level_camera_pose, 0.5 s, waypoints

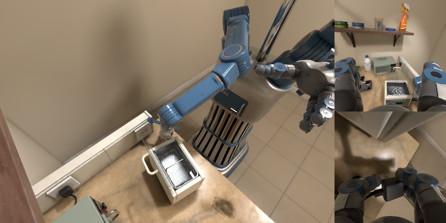R -1 678 432, -6 94 33, 33 -29 90, 29, tips 0 -26 115, 16 18 114, -18 34 119. L 248 246 247, -90 7 -42, -43 -14 89, 115, tips 0 72 116, 15 -71 117, -15 -71 117. Camera 729, 0 78 63, 100 0 0
R500670358494594533533471590029t500500500i500500500m500500500 L562561312410507458457486589115t500500500i500500500m500500500

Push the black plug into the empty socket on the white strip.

R499673357494593537531467589014t500509496m504484494
